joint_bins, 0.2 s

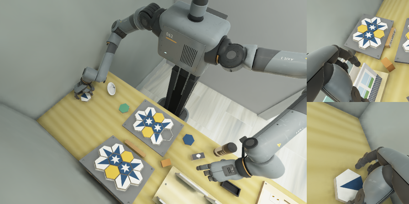R joints -3 57 -25 97 14 -56 75, 511 -470 938, -1 0 -100, 78 -62 0, 52, tips 17 0 124, 28 93 125, 6 44 75, -13 40 67. L joints 50 117 -67 120 135 -34 -44, 466 399 1168, 3 -5 -100, -77 64 -5, 53, tips 17 0 124, 28 -94 125, 6 -44 75, -13 -40 67. Torso joints 849. Base. Camera 649 210 1845, -39 -26 -89, -60 80 3

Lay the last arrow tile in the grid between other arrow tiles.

129 124 126 122 124 132 129 138 128 128 128 128 128 128 128 128 128 128 128 128 128 128 128 128 128 128 128 139 128 128 128 128 128 128 128 128 128 128 128 128 128 128 128 128
